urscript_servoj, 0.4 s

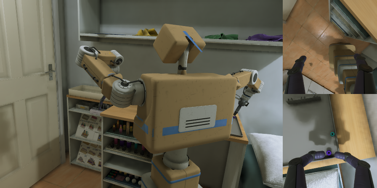R joints -45 111 -40 46 40 58 -164, 289 -725 32, 28 19 -94, 56 -83 0, 21, tips 0 -19 130, 0 19 130. L joints 122 26 -106 98 -84 25 -110, 409 217 136, 0 0 -100, 0 -100 0, 126, tips 0 75 146, 0 -74 147. Torso joints 388. Base. Camera -692 529 521, 88 -41 -25, -41 -91 5
servoj([-0.7791, 1.9412, -0.7030, 0.7944, 0.6899, 1.0202, -2.8619]) # right
rq_move(212) # right
set_thumb([0.000, -0.019, 0.130]) # right
set_index([0.000, 0.019, 0.130]) # right
servoj([2.1245, 0.4483, -1.8428, 1.7050, -1.4632, 0.4308, -1.9220]) # left
rq_move(0) # left
set_thumb([0.000, 0.075, 0.146]) # left
set_index([0.000, -0.074, 0.147]) # left
set_torso([0.388])
set_base([0.000, 0.000, 0.0000])

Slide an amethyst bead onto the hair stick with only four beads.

servoj([-0.7967, 1.9398, -0.7089, 0.8171, 0.6970, 0.9867, -2.8695]) # right
rq_move(211) # right
set_thumb([0.000, -0.020, 0.130]) # right
set_index([0.000, 0.019, 0.131]) # right
set_base([0.000, 0.000, 0.0001])
